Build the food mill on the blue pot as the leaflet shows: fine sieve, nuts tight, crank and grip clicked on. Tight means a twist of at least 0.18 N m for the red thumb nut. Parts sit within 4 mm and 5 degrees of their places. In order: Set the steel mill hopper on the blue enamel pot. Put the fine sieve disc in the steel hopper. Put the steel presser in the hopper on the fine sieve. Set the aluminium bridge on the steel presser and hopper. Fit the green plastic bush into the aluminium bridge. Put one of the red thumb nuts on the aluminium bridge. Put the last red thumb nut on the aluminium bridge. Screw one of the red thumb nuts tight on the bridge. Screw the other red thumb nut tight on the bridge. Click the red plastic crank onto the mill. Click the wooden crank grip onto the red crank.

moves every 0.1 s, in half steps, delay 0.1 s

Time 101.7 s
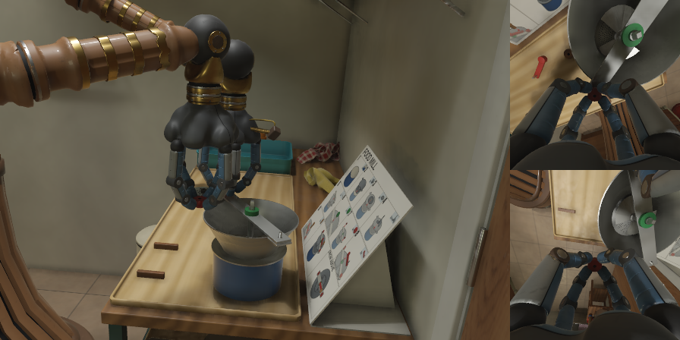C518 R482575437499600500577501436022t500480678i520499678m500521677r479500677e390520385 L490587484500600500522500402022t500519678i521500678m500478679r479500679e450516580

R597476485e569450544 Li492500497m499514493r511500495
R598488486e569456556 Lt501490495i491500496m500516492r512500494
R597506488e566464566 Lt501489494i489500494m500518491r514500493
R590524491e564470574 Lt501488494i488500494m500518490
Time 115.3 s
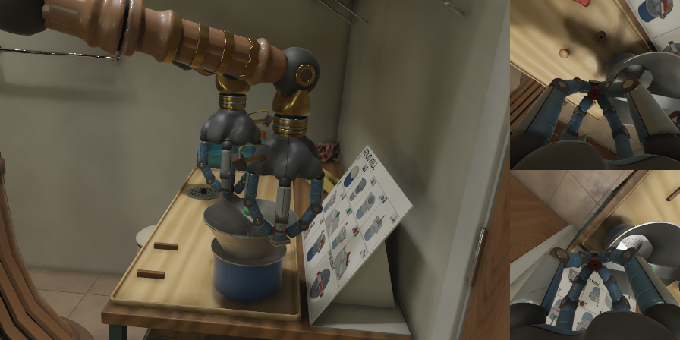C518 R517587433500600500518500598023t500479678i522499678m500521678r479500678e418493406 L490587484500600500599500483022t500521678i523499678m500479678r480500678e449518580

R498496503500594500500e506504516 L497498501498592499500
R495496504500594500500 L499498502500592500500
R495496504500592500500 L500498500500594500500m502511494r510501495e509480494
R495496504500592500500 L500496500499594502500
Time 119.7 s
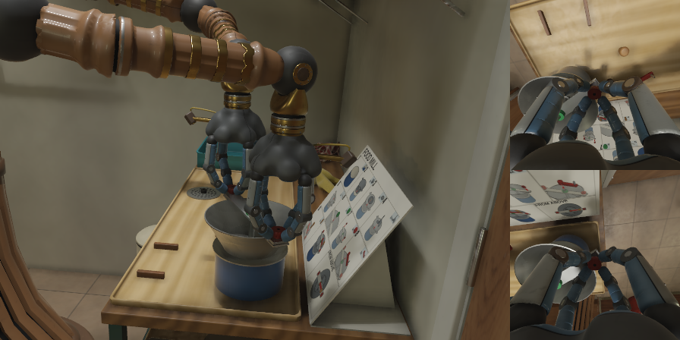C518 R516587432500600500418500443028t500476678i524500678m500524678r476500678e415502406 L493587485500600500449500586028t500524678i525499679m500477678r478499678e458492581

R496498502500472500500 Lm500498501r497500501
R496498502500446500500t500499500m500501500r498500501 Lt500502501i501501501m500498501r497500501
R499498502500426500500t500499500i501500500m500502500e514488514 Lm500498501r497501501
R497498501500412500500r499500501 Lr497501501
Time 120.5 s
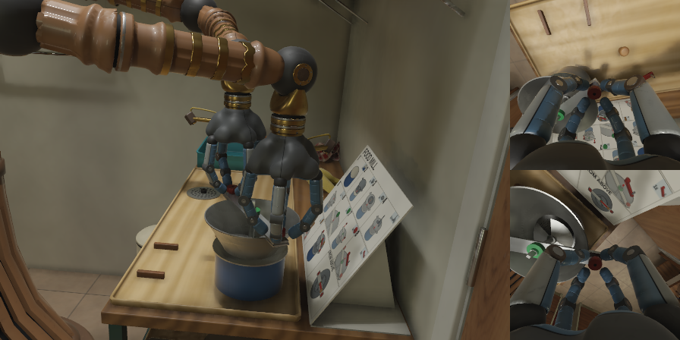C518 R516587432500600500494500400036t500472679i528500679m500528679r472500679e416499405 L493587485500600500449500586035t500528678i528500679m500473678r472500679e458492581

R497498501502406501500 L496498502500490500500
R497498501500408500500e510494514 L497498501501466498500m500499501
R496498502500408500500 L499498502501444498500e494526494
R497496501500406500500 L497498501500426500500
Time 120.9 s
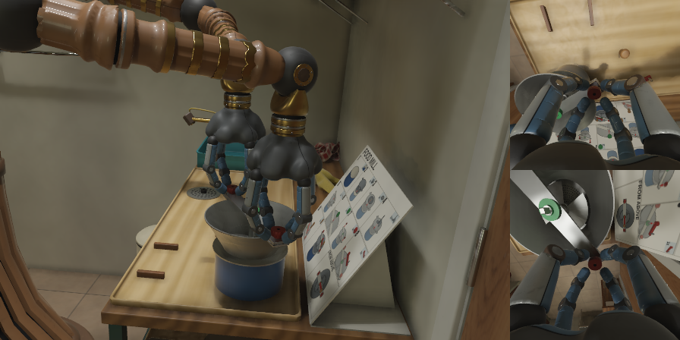C518 R516587432500600499561500421037t500472679i528500679m500529679r472500679e416498405 L493587485501600501439500580036t500528678i528500679m500472679r472500679e458492581

R499498502502406501500 L498500503500412500500e492530497
R499498502500408500500 L499498502498408499500
R496498502500408500500e512494515 L499500502498408499500
R496498502499406502500 L497498501500408500500
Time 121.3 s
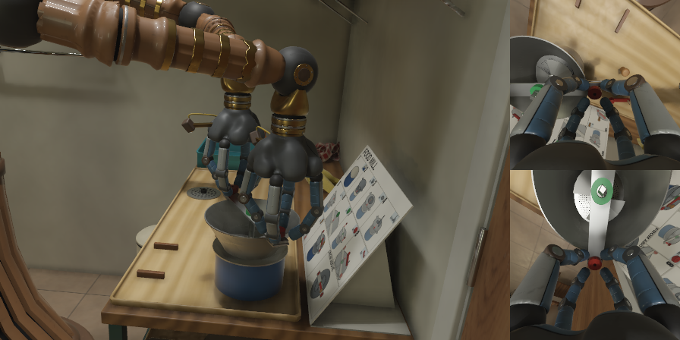C518 R516587432500600500598500480037t500472679i528500679m500529679r472500679e416497405 L493587485500600501404500528037t500528679i528500679m500472679r472500679e456498581

R497496501500406500500 L497498501500408500500
R497498501500408500500e510496514 L499498502501408498500e492524494
R497498501500408500500 L498498503499408497500
R498496503500406500500 L496500502498408499500
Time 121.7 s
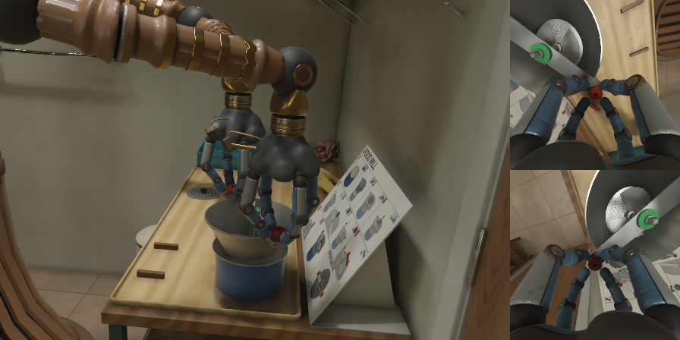C518 R516587432500600499587501549037t500472679i528500679m500529679r472500679e416496405 L493587485500600501409500459037t500528679i528500679m500472679r472500679e455501581

R496496502500406500500e512498515 L499498502500408500500
R497498501500408500500 L497498501500410500500
R497498501500408500500 L497500501501410498500
R496500502499406502500e511498517 L497498501499408497500e491526492
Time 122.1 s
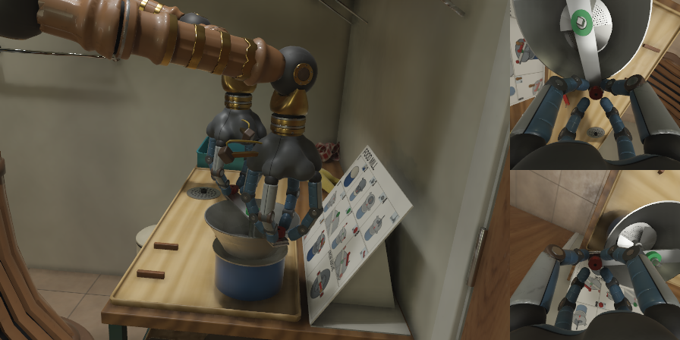C518 R516587432500600499533501594037t500472679i528500679m500529679r472500679e417495405 L493587485500600501457500410037t500528679i528500679m500472679r472500679e454506581

R496498502500406500500 L497498501498408499500
R499496502500408500500 L498500503500408500500
R497496501500408500500e511500517 L499500502501408498500
R496498502500406500500 L497498501501408498500e488526489
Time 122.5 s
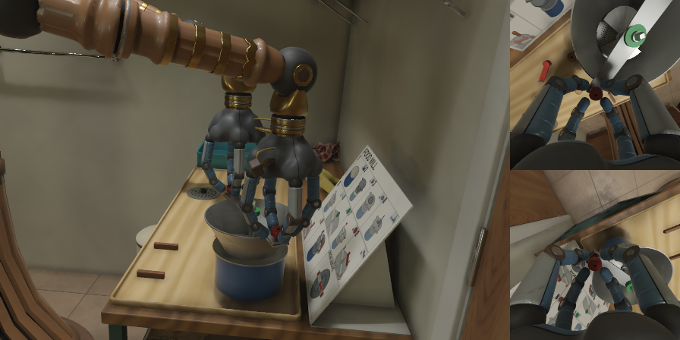C518 R516587432500600499463500593037t500472679i528500679m500529679r472500679e417494405 L493587485500600500525500403037t500528679i528500679m500472679r472500679e452511581

R497498501500406500500 L497498501498408499500
R496498502500406500500e512498515 L497500501498408499500
R496498502500408500500 L499498502501410498500
R497496501500408500500 L496500502501410498500
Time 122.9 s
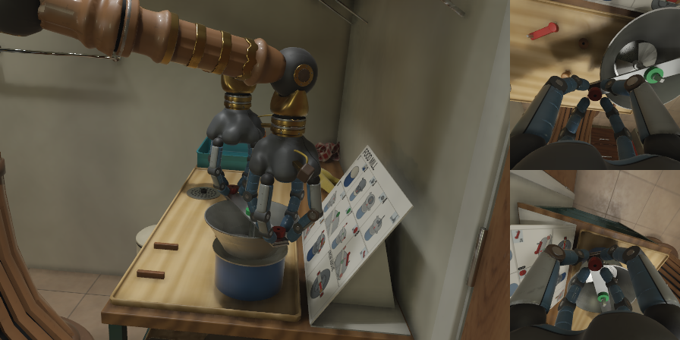C518 R516587432500600499411500545037t500472679i528500679m500529679r472500679e417493405 L493587485500600500582500443037t500528679i528500679m500472679r472500679e450517581

R497498501500418500500 L497498501501406498500
R499498502500454500500 L496500499500404500500e484530480
L497498501500402500500
R496496502500500500500 L497500501500400500500
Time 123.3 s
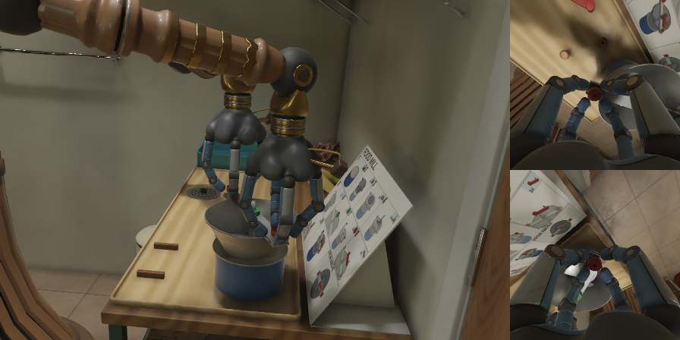C518 R516587432500600499400500491037t500472679i528500679m500529679r472500679e417493405 L493587485500600501599500511037t500528679i528500679m500472679r472500679e447522579

L499500502501398498500
L498498503501398498500
R497498501 L497498501498412499500
L497498501498450499500
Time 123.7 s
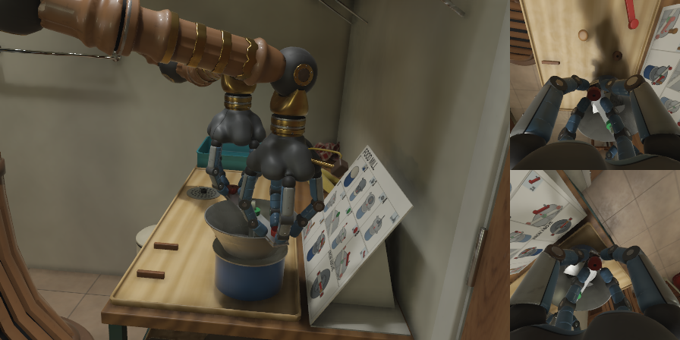C518 R516587432500600499400499491037t500472679i528500679m500529679r472500679e417493405 L493587485500600501563499578037t500528679i528500679m500472679r472500679e443529576

hold
L499498502
hold
Rt500503501i495500500m500496500r504500500 Lt500497501i496500500m500505500r504500500
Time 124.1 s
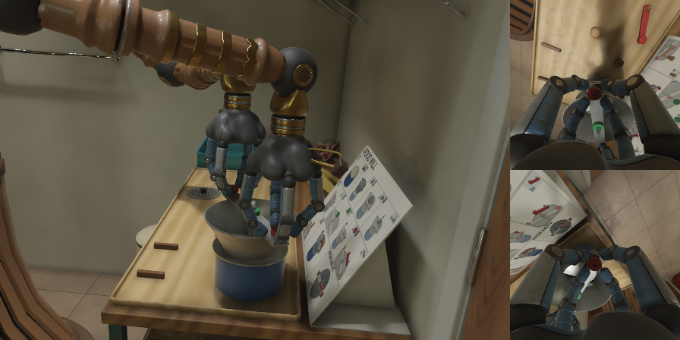C518 R516587432500600499400499491037t500472679i528500679m500529679r472500679e417493405 L493587485500600500544500590037t500528679i528500679m500472679r472500679e442531575

Rt500509500i494500500m500495500r505500500 Lt500496501i495500500m500506500r505500500
Rt500505500i494500500m500495500r506500500 Lt500495500i494500500m500506500r505500500
Rt500506500i494500500m500494500r506500500 Lt500494500i494500500m500506500r506500500
Rt500501500m500494500r505500500 Lt500498499i498500499m500503499r502500499
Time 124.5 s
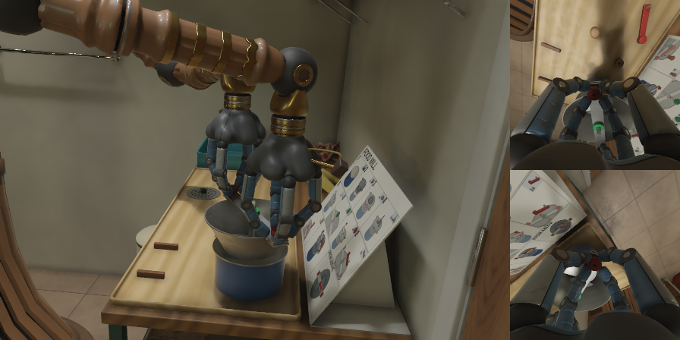C518 R516587432500600499400499491027t500477679i523500679m500524679r476500679e417493405 L493587485500600500545500590027t500523679i524500680m500476680r477500679e442531575

Rt500503498i495500497m500496497r504500497 Lt500497498i494500496m500507496r505500497
Rt500507496i490500494m500492495r509500494 Lt500494496i489500494m500511493r508500495
Rt500510494i486500491m500488492r514500491
Rr514500493 L499498502500508500500i491500495m501509495
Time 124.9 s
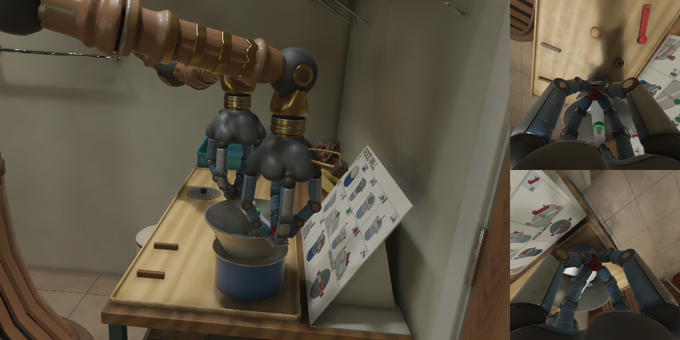C518 R516587432499600499400499492023t500479679i521500679m499522678r478500678e417493405 L493587485500600500545500590023t500521678i522500679m499478679r479501678e442531575

L497496501500532500500
L496496502500560500500e511484498
L496496502500582500500t500494497i490500495m501510495r508499496
R496494502500508500500 L496496502500596500500t500493496i488500494m502511494r509499495
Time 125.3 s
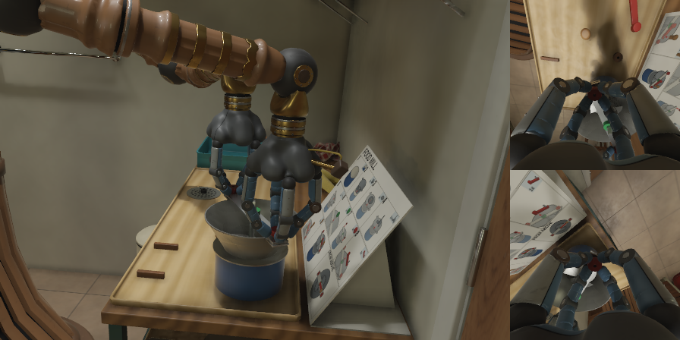C518 R516587432500600499400499492022t500479678i521500678m500521678r479501678e417493405 L493587485500600500571500571023t500521678i522500678m499478678r479501678e443529576

R497494501500532500500e511496517 L499496502500600500500t500492496i487500494m502513494r511499495
R497496501500558500500 L498496503500600500500
R499494502498576499500 L498496503500596500500
R496496502498588499500t500508496r513498493 L498496503502594501500m502513493
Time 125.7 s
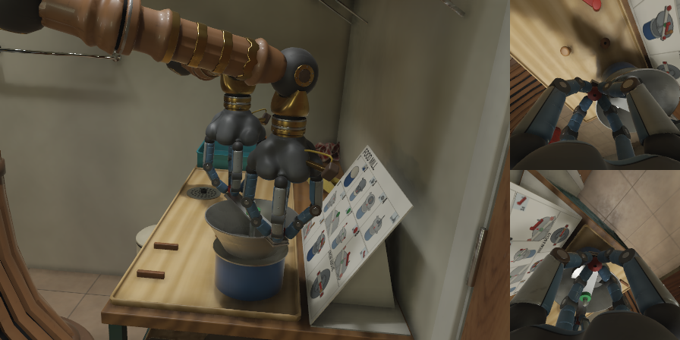C518 R516587432499600500403499523022t500480678i521499678m500521678r479501678e417493405 L493587485501600501600499503023t500521678i522500678m499479679r479501678e447523579

R497496501498592499500e507504514 L498498503502592501500i487499493e511474498
R497496501500592500500 L496496502500592500500
R497494501500592500500 L496496502499592502500
R496496502498592499500e506506516 L498496503499592502500
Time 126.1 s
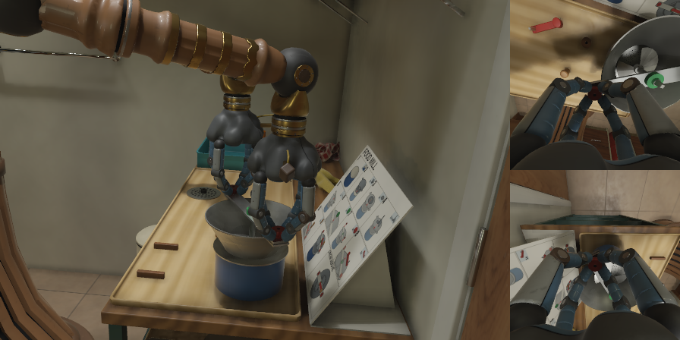C518 R516587432499600500440500580022t500480678i521499678m501521678r479501678e417494405 L493587485501600501578500437022t500521678i522500678m500479678r480501678e450516580

R496496502498592499500 L498496503500592500500
R497496501500592500500i486501493m498489494r512497494e509504516 L498496503500592500500e509480494
R497496501500592500500 L499496502500592500500
R499494502498592499500 L497498501500592500500
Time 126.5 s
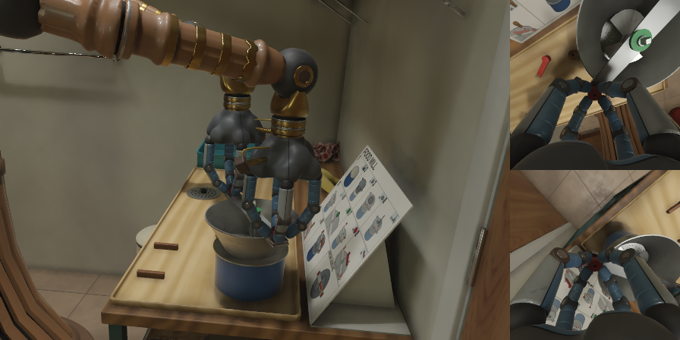C518 R516588432499600500506500600022t500480678i521499678m501521678r479501678e417494405 L493587485501600501518501402022t500521678i522500678m500479678r480501678e452511581

R496496502498592499500e504506515 L496498502502592501500
R496496502500592500500 L496496502501592503500
R497496501500592500500e509504516 L499496502499592502500e505484489
R496496502498592499500 L499496502500592500500
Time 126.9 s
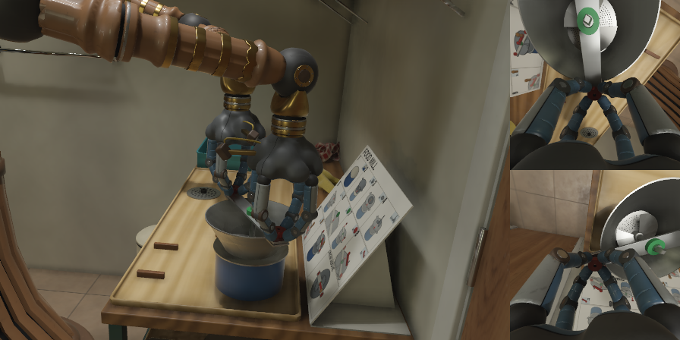C518 R516588432499600500569501572022t500479678i521499678m500521678r479501678e417496405 L493587485500600501450501413022t500521678i522500678m500479678r480501678e454505581

R496494502498592499500 L496498502500592500500
R496496502501592498500 L497498501500592500500
R496496502501592498500e499544523 L499496502500592500500e507488490
R498496503500592500500e496568535 L497496501502592501500
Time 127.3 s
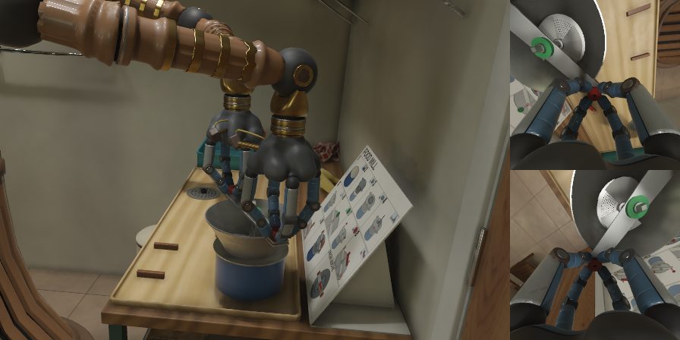C518 R516587432500600500600500510022t500479678i521499678m500521678r479500678e416497405 L493587485501600501406501467023t500521678i522500678m500479679r480501678e455501582

R496498502500594500500e496574543 L497498501502594501500
R494500501498596499500 L499496502499594502500e509468489
R494500501497594501500 L497496501499594502500e516438484
R496496502498592499500 L496498502500592500500e514440478
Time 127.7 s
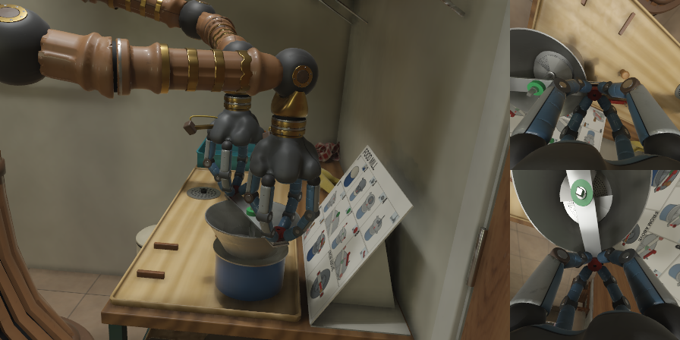C518 R516587432499600500581501442022t500479678i520500678m500521678r479500678e414511409 L493588485500600500407500537022t500521678i522500678m499479678r480501678e457496581

R496496502498592499500 L497496501500592500500
R496496502498592499500 L497496501502584501500
R498496503498594499500 L498498503500550500500m503513494r510498495
R496496502498596499500
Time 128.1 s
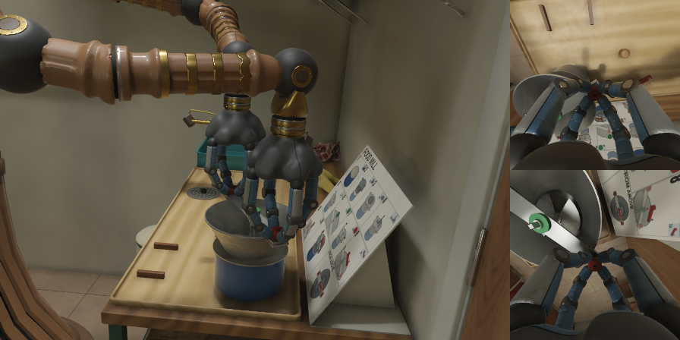C518 R516587432499600500524500403022t500479678i520500678m500521678r479500678e413514411 L493588485501600501447499585022t500521678i522500678m500479678r480501678e459487579

R496496502498596499500 Li489500495m503511495r508498496
R496498502498592499500 L497496501t500495497i491500496m502509496r506499497
R496496502500560500500
Rm499490495r513497493 L497498501
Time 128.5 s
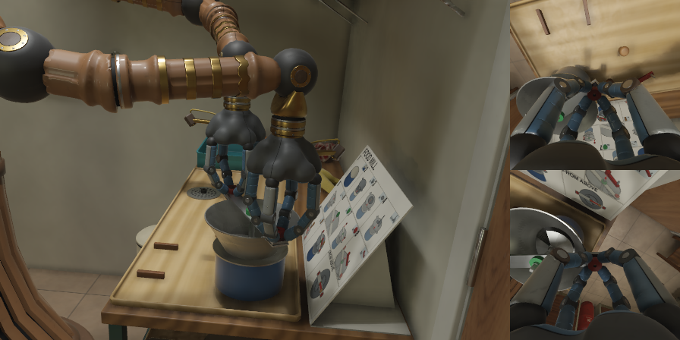C518 R516588432499600500456499410022t500479678i521500678m500521678r479500678e412518414 L493587485501600500449500586023t500521678i522501679m500478679r480500678e459487580

Li491499495
R496496502498500499500
hold
hold
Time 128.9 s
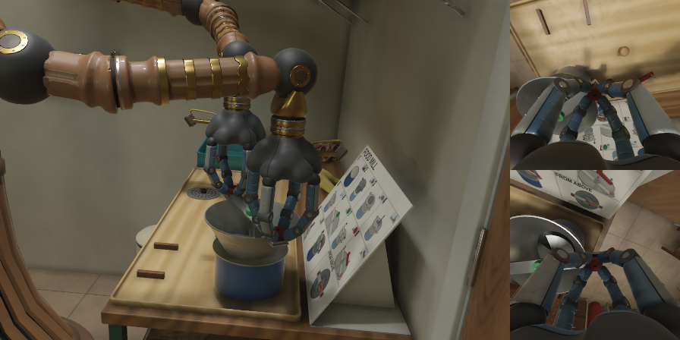C518 R516588432500600499453499412022t500479678i521500678m500521678r479500678e412519415 L493587485501600500449500586023t500521678i522501678m500478679r479500678e459487580

hold
Li491498496m501509495r506500496
L497496501
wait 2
R497494501t500505497i492500496m499494497r507499496e512484508 L497494501t500497499i495499498m501505498r503500499
Rt500501500i499500500m500499500r501500500e511482505 Lt500499500i499500500m500501500r501500500
R496494499t500499500i501500500m500501500r499500500 L497494501t500501500i501500500m500499500r499500500
R496494499t500498500i501500500m500501500r499500500 Lt500501500i501500500m500499500r499500500
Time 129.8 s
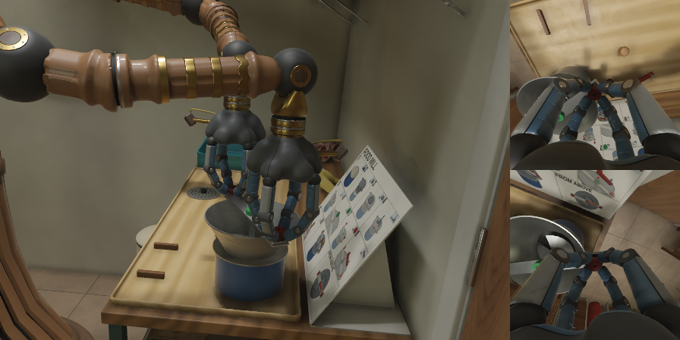C518 R516588432500600499453499412023t500479678i521500679m500522678r478500678e412518414 L493587485501600501449500586024t500522678i523500679m500478679r479500678e459486580

Rt500498499i502500499m500502499r498500499 Lt500502499i502500499m500498499r498500499
Rt500498499i502500499m500503499r497500499 Lt500503499i503500499m500497499r497500499
Rt500497500i504500500m500504500r496500500 Lr497500500
R497498501500496500500i504500500m500502500 Lt500503500i503500500m500496500
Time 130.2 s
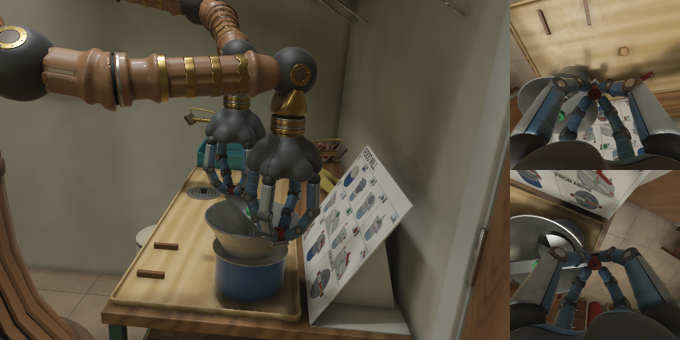C518 R516587431500600499453499412028t500476678i523500678m500524677r476500678e412518414 L493587485501600500449500586029t500524678i525501678m500476678r477500677e459486580

R497498501500472500500t500497501m500502501 Lt500502501r497500501
R497498501500446500500 Lt500502501r497500501
R496496502500424500500i501500500m500502501r499500500
R496496502502410501500 L497498501500498500500
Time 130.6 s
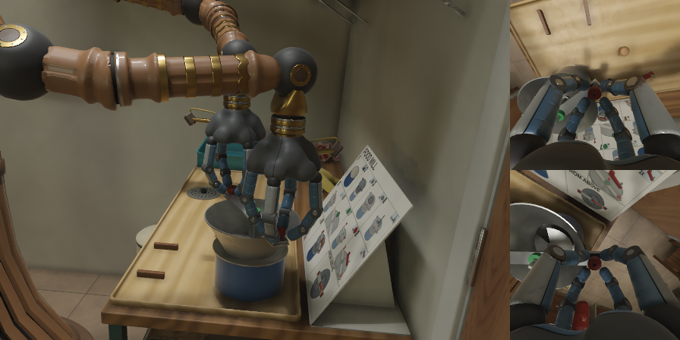C518 R516587431500600499472499404034t500473679i527500678m500527678r473500678e413517413 L493587485501600500449500586035t500527678i528501678m500472678r473500678e459486579

R497498501502404501500e513476502 L497498501500476500500i500499501
R497498501500404500500 L499498502500452500500
R498498499500406500500 L498498503500432500500
R497498501502408501500 L496498502500416500500
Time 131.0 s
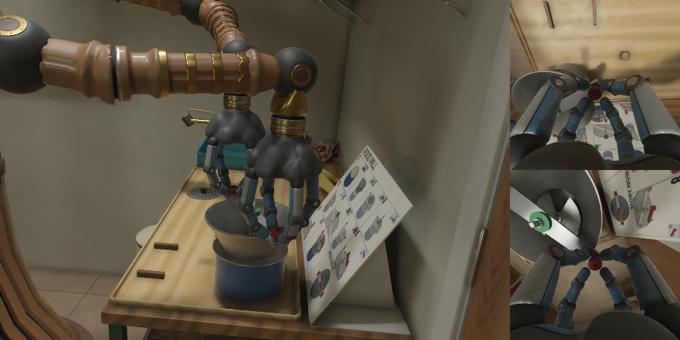C518 R516587431500600499542499409036t500472679i528500678m500528679r472500678e413514411 L493587485501600501434500575036t500528678i528500679m500472678r472500678e459487579

R496498502502408501500e512480503 L497498501500408500500
R496496502500408500500 L499498502498408499500e498520496
R497496501500408500500 L499498502498408499500e493534503
R497498501502408501500 L497498501500408500500
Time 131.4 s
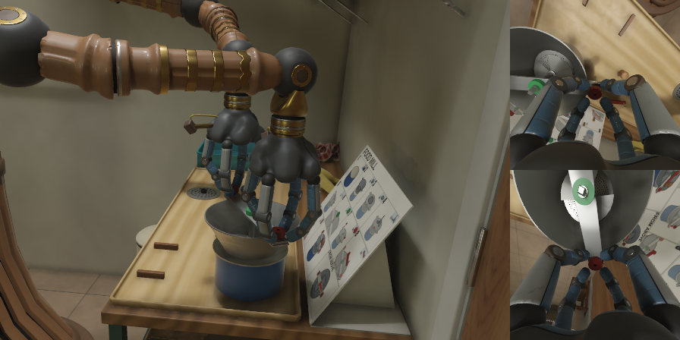C518 R516587431500600499591500459036t500472679i528500678m500528679r472500678e413511409 L493587485500600501402500518036t500528679i528500679m500472678r472500678e458489580

R497498501502408501500 L496500502500408500500
R497498501500406500500 L497500501499406497500e496520495
R497496501500406500500 L497500501499406497500
R496496502500404500500e513480506 L497498501500404500500
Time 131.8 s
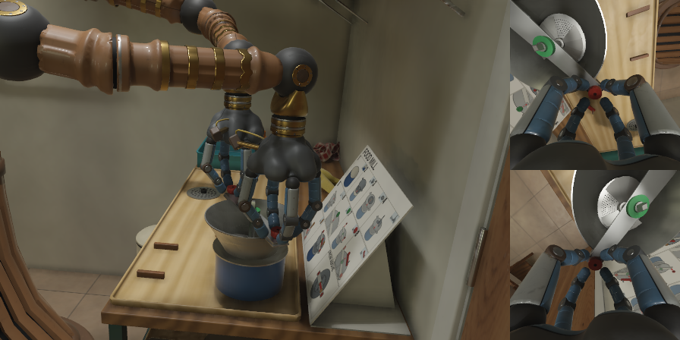C518 R516587431500600499596500528036t500472679i528500678m500528679r472500678e414509408 L493587485500600501414501449036t500528679i528500679m500472678r472500678e457493581

R496498502500404500500 L499498502500404500500
R497498501500404500500 L497498501499404497500
R499498502502404501500 L496498502499404497500
R498496503502404501500e514484512 L496498502500404500500e493524496
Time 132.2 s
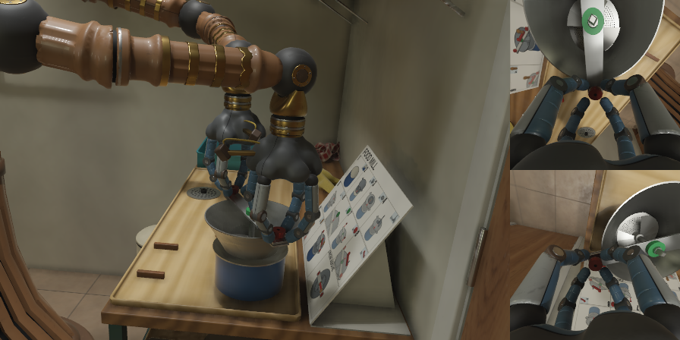C518 R516587431500600499552501585036t500472679i528500678m500528679r472500678e414506407 L493587485500600501470501405036t500528679i528500679m500472678r472500678e457496581

R496498502500404500500 L499498502500404500500
R497498501500404500500 L499498502498404499500
R496496502500404500500e512482511 L499498502499404497500
R496496502500404500500 L497500501501404498500
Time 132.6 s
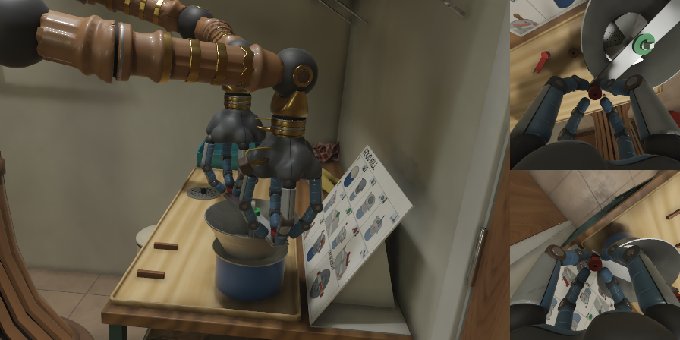C518 R516587431499600500481500598036t500472679i528500678m500528679r472500678e415504407 L493587485500600500542500409036t500528679i528500679m500472678r472500678e456500582

R497496501500404500500e511484509 L497500501500404500500
R496500502500404500500 L496498502500404500500
R497496501500406500500 L497498501498406499500
R497498501502408501500e510492514 L497498501499408497500e489528491
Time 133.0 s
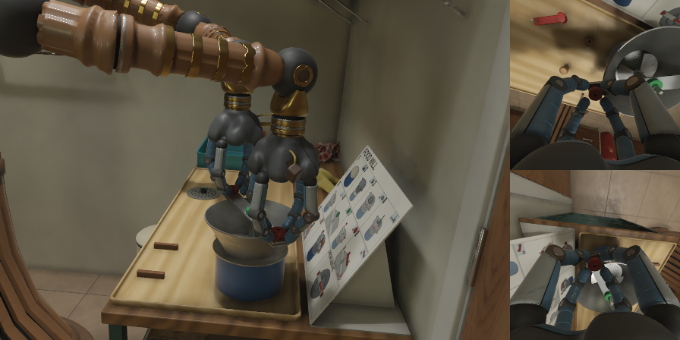C518 R516587431500600499420500560036t500472679i528500678m500528679r472500678e416501406 L493587485500600501592500461036t500528679i528500679m500472678r472500678e454504581

R497498501502410501500 L498498503501408498500
R499498502500420500500e510486514 L497500501500408500500
R496498502500454500500 L499500502500408500500
L497500501500406500500
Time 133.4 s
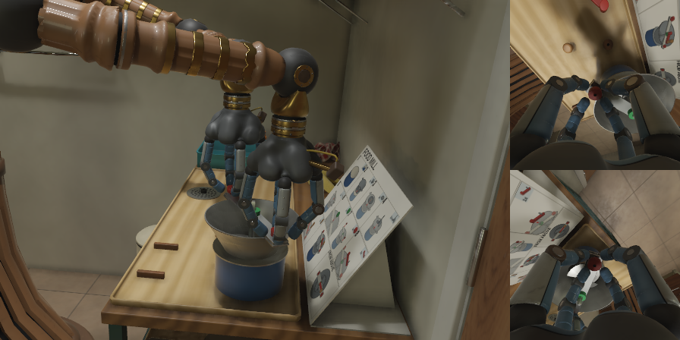C518 R516588431499600499400499497036t500472679i528500678m500528679r472500678e416498406 L493587485500600501595499531036t500528679i528500679m500472678r472500678e452510581

L497498501500404500500
L497498501501410498500
L499498502501444498500
hold
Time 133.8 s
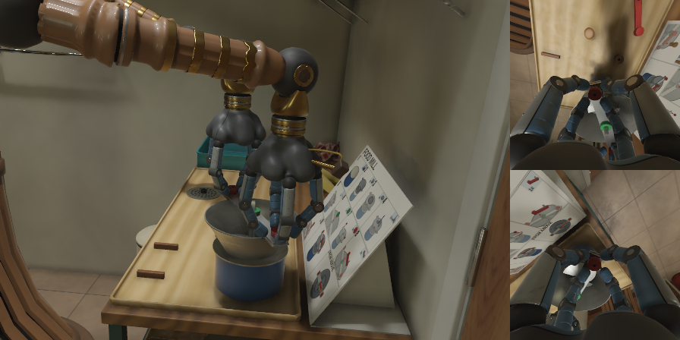C518 R516587431499600499400499491036t500472679i528500678m500528679r472500678e416498405 L493587485500600501552499586036t500528679i528500679m500472678r472500678e450515580

hold
hold
Rt500505500i496500500m500496500r504500500 Lt500496500i494500499m500505500r504500500
Rr509500500 Lm500509500r509500500
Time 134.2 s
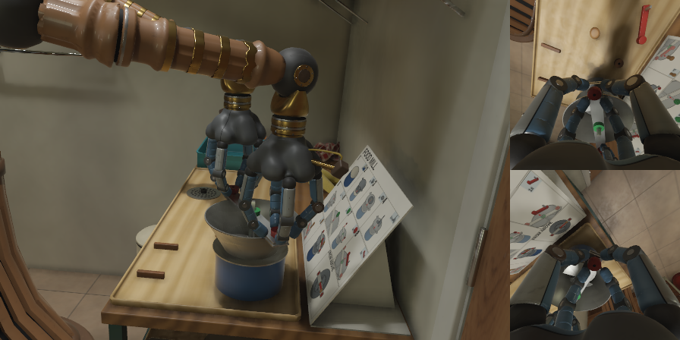C518 R516587431499600499400499491036t500472679i528500678m500528679r472500678e416498406 L493587485500600501545499589036t500528679i528500679m500472678r472500678e450515580

Rt500505500m500495500r504500500 Lt500496500m500504500r504500500
Rt500505500i496500500m500495500r505500500 Lt500496500i495500500m500505500r505500500
Rt500501500i496500500m500495500r499500500 Lt500496500i501500500m500500499r500499500
Ri496500501 Lt500498500i500501500m500501500
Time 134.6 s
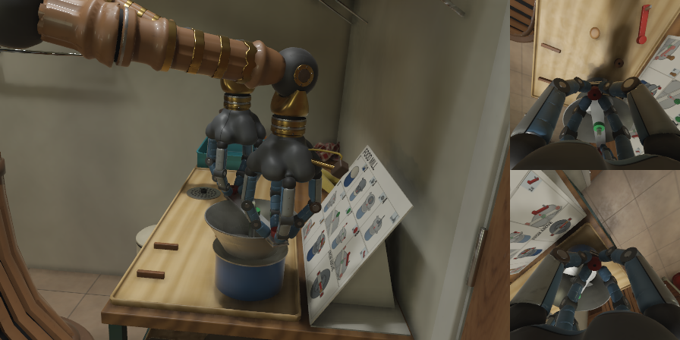C518 R516587431499600499400499491025t500478680i523500679m500523679r477500679e416498406 L493587485500600501545499589025t500522679i523500679m500477679r478500679e450515580

Rt500504498i498500499m500497498r504499498 Lt500498498i494500497m500506497r506500497
Rt500508496i494500496m500492495r511500495 Lt500495497i489500495m500512495r511500495
Rt500509496i492500495m500490495r513500495 Lt500495497
Rr511500495 Lm500510495r509500495
L496498502500514500500i491500496
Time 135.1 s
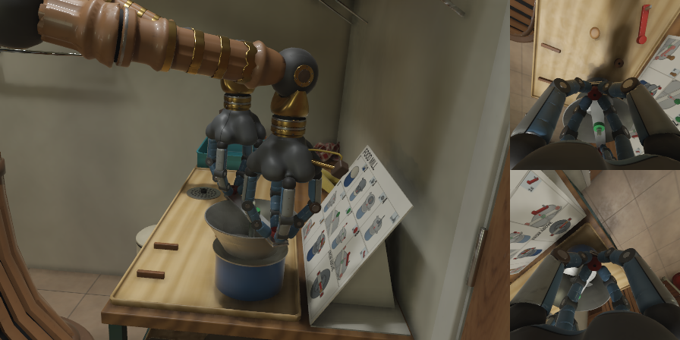C518 R516587431499600499400499491023t500479679i521500678m500521679r478500679e416498406 L493587485500600501545499589023t500521678i522500678m500479679r479500678e450515580

Rm500490495 L496498502500540500500
L498498503500566500500i492500496r509499496
L498498503500584500500t500494497i491500495m501510495r510499495
R497496501500512500500 L498498503500592500500t500493496i489500494m501512494r512499494
